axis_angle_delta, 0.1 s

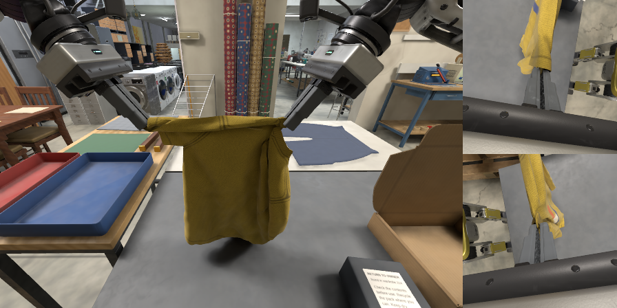R 430 -103 401, 0 55 -84, 100 1 0, 4. L 430 153 402, 0 -55 -84, -100 0 0, 2. Base. Head 0 30. Camera 130 0 508, 87 0 -50, 0 -100 0

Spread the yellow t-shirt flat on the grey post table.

right position: -2.4 1.4 -0.3; rotation: -1.00 0.00 0.00 1.0; gripper: 0.4
left position: -2.3 1.5 -0.3; rotation: 1.00 0.04 -0.05 0.9; gripper: 0.3
base: 0.0 0.0 0.0
